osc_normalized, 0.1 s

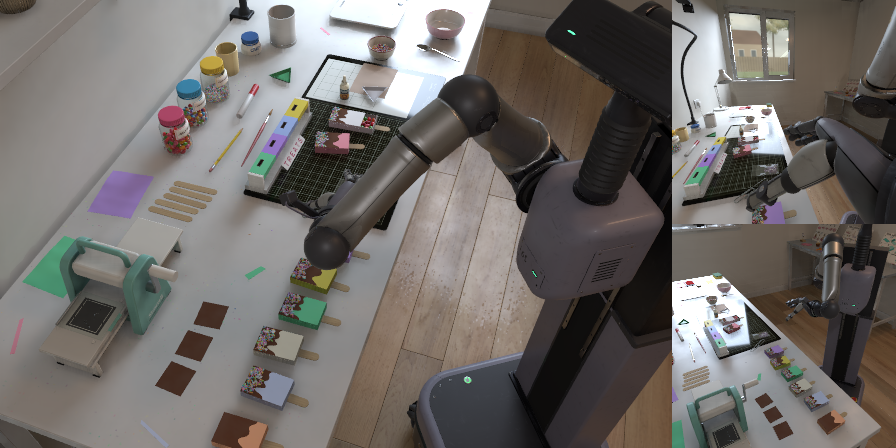R 434 -204 282, 20 -79 -58, -90 -38 21, 81, tips 13 -10 103, 18 89 104, 3 90 105, -11 90 102. Base. Camera 624 588 1122, -16 -64 -75, -97 26 -1

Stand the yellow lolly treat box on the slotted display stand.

[0.000, 0.000, 0.000, 0.000, 0.000, 0.000, -1.00, 0.000, 0.000, 0.000, 0.000, 0.000, 0.000, 0.000, 0.000, 0.000, 0.000, 0.000, 0.000, 0.026, -0.066, 0.064]
